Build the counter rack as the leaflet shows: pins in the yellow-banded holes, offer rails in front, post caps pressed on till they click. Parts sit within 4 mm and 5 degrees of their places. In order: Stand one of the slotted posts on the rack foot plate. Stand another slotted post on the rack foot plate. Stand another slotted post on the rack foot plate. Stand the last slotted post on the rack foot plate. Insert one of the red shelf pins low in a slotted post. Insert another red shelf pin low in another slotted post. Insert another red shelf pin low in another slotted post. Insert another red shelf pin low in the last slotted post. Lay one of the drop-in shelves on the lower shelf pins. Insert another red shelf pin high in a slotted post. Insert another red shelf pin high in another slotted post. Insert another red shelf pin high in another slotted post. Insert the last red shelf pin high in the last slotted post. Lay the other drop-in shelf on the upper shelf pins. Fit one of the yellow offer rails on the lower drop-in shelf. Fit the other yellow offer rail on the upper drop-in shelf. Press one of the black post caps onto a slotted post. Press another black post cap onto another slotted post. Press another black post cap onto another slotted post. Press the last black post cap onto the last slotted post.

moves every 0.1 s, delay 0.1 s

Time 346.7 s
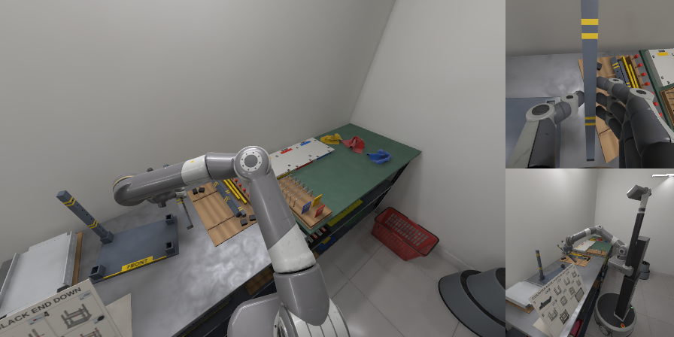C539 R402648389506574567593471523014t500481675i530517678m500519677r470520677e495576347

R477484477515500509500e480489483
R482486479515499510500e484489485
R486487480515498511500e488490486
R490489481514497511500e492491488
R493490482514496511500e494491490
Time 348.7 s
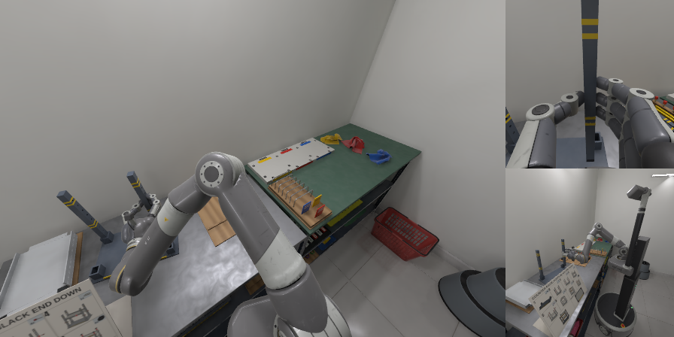C539 R388636365468502595595506532014t500481675i530517678m500518677r470520677e476570332

R501502532501500501500e511507513
R501506526e507508510
R501510520500500500500e503509508
R500512510t500518493i500488496r500489496
R500512503
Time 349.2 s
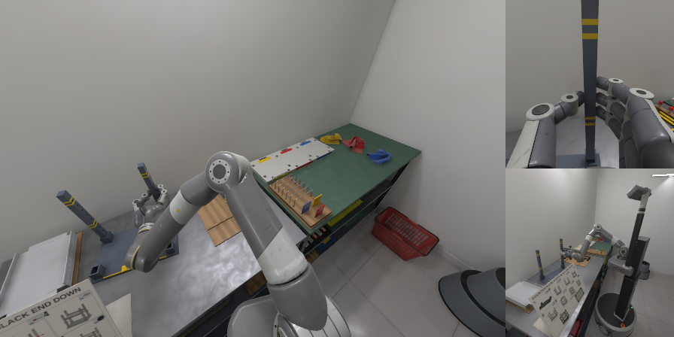C539 R388639380469501595595506531014t500481675i530517678m500518677r470520677e480574338

R500512500
R500510500
R501506500
R501502500
hold
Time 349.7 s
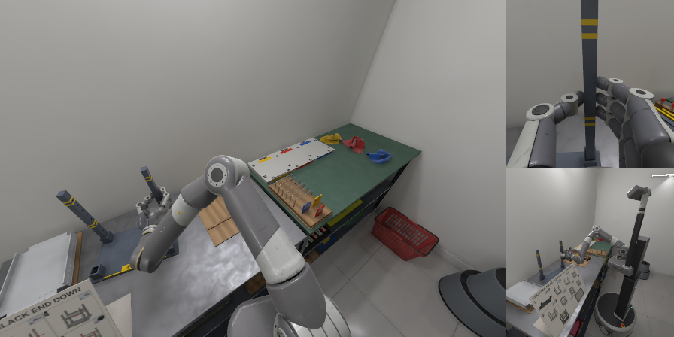C539 R388645381469501595595506531014t500481675i530516678m500518677r470520677e478577339

hold
R500507500
R500515500
R500517500
R501514500
